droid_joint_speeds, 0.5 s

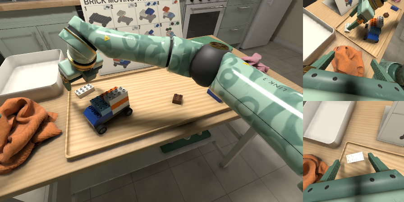R joints 104 7 -80 73 -141 84 15, 689 55 74, 50 27 -83, 47 -88 0, 86. L joints 109 65 -75 106 -93 83 -49, 562 233 150, 26 -56 -79, -91 -40 -1, 110. Torso joints 167. Base. Head -21 45. Camera 225 -29 380, 66 -25 -71, -35 -94 0

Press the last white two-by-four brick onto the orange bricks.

[-0.01, 0.00, 0.00, 0.00, -0.02, -0.02, 0.02, 0.22, 0.00, 0.00, 0.00, 0.00, 0.00, 0.00, 0.00, 0.00, 0.000, 0.000, 0.000, 0.000, 0.00, 0.00]
